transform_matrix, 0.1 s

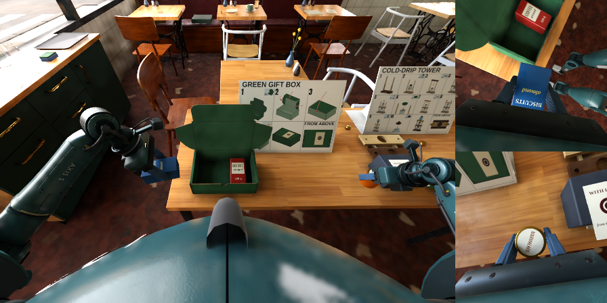R 431 -492 96, 48 1 -87, 4 -100 1, 51. L 413 188 174, 8 -40 -91, -97 -23 2, 53. Base. Head 0 50. Camera 107 0 618, 64 0 -77, 0 -100 0
right matrix: 0.874 0.037 0.485 0.431 0.037 -0.999 0.010 -0.492 0.485 0.010 -0.875 0.096; gripper: 0.051
left matrix: 0.217 -0.973 0.077 0.413 -0.888 -0.230 -0.398 0.188 0.405 0.018 -0.914 0.174; gripper: 0.053
base: 0.000 0.000 0.000
head: -0.001 0.872

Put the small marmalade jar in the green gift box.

right matrix: 0.866 0.135 0.482 0.415 0.122 -0.991 0.058 -0.471 0.485 0.009 -0.874 0.135; gripper: 0.041
left matrix: 0.156 -0.986 0.059 0.424 -0.899 -0.166 -0.406 0.148 0.410 0.011 -0.912 0.163; gripper: 0.043
